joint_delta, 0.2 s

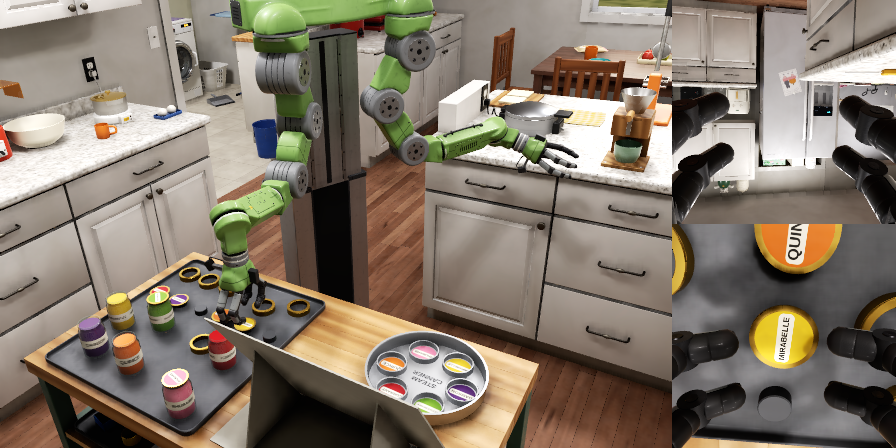R joints 51 -27 58 71 134 128 -41, 302 -467 50, 0 0 -100, -56 83 0, 48, tips 18 -32 131, 18 32 130, -18 32 130, -18 -32 130. L joints 80 -31 50 77 74 -60 -138, 329 635 166, 77 54 -35, -57 82 0, 67, tips 18 42 147, 18 -42 147, -18 -42 147, -18 42 147. Torso joints 823. Base. Camera 1420 -846 883, -77 44 -46, 52 85 -5

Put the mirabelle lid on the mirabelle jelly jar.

R499503493500505492506501t500500500i500500500m500500500r500500500 L500500500500500500500501t500501500i500500500m500500500r500500500 B500500500
